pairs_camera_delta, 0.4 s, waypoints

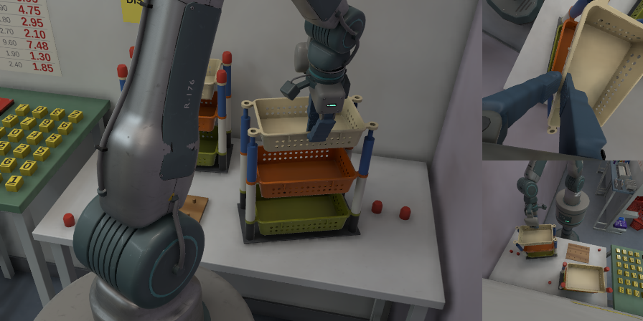R 147 -53 1025, -3 69 72, -11 -72 69, 4. Base. Camera 849, 1 -81 -59

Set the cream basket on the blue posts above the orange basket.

position x=+0 y=+16 z=+11 rotation rx=-1.4 ry=-0.1 rz=+0.0 grip=-4 | base forward=+1 left=-1 turn_left=+0.0
